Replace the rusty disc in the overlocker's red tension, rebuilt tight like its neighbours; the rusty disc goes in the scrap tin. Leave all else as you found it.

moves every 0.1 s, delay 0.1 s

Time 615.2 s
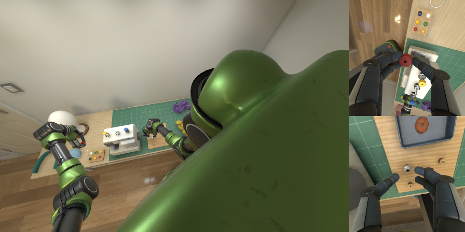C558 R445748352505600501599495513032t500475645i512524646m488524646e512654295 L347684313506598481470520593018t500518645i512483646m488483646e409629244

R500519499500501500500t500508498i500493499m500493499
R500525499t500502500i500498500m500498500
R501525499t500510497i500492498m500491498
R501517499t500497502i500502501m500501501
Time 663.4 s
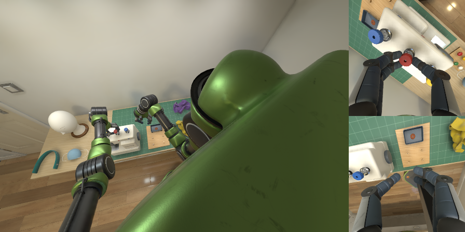C558 R445684351500600500599500512027t500478645i512522647m488522646e516654290 L388697339519597515425524438017t500517644i512482646m488485646e425621263

L501498499500514500500t500486495i500511496m500511496
L500498499500522500500t500483494i500513495m500513495
L500498499500529500500t500481492i500515494m500515494
L500499499501527500500t500482492i500514494m500514494
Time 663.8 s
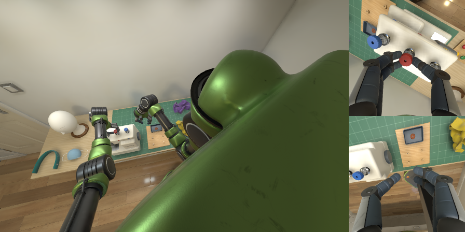C558 R445684351500600500599500512027t500478645i512522647m488522646e516654290 L388697339522597511414524456017t500518644i512482646m488485646e425622262

L500499499501521500500t500484494i500512495m500512495
L501498499501516500500t500482492i500514494m500514494
L501498498500514500500t500484494i500514495m500513495
L501498498500513500500t500486495i500512496m500512496
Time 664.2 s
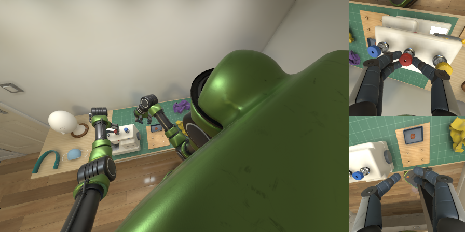C558 R445684351500600500599500512027t500478645i512522647m488522646e516654290 L388697339524597505405524481017t500517644i512482646m488484646e426623261

L501499498500514500500t500485494i500513495m500513495
L501499499501521500500t500482493i500515494m500515494
L501498499501530500500t500480491i500516493m500517493
L501498499501536500500t500479490i500517493
